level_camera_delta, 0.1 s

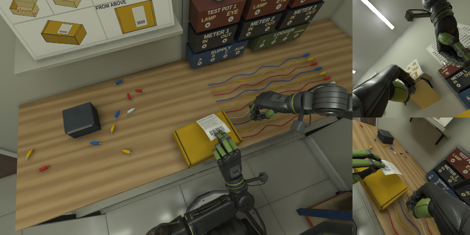R 276 584 275, -7 100 -7, -73 0 68, 0, tips 14 43 124, 21 53 126, 4 52 125, -12 51 121, -28 53 109. L 137 571 203, -41 10 91, 4 100 -9, 0, tips 15 -44 122, 22 -53 125, 5 -53 125, -10 -43 56, -22 -41 51. Base. Camera 1539, -1 90 43, 100 1 0

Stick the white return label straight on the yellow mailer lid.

R500500500500500500501t500503499i500498499m500499500r500500500l500500500 L509500500501500500500t503473486i497519490m499518489r500500500l501501501 B500500500
